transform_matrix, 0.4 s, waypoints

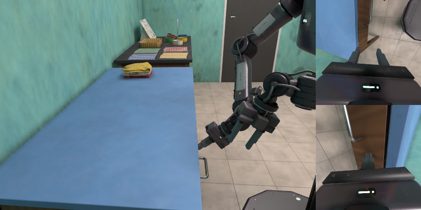R 475 -38 685, 77 0 -63, 63 0 77, 0. L 365 200 870, 40 -1 -92, -92 1 -40, 50. Base. Camera 534 850 1285, 12 -91 -41, -99 -11 -4
right matrix: 0.000 0.632 0.775 0.475 1.000 -0.002 0.001 -0.038 0.002 0.775 -0.632 0.685; gripper: 0.000
left matrix: -0.012 -0.915 0.403 0.365 -1.000 0.010 -0.009 0.200 0.004 -0.403 -0.915 0.870; gripper: 0.050
base: 0.000 0.000 0.000

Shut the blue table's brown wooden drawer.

right matrix: 0.003 0.636 0.771 0.482 1.000 -0.004 0.000 -0.038 0.003 0.771 -0.636 0.685
left matrix: -0.011 -0.920 0.393 0.365 -1.000 0.011 -0.003 0.200 -0.002 -0.393 -0.920 0.870
base: -0.001 0.000 0.001
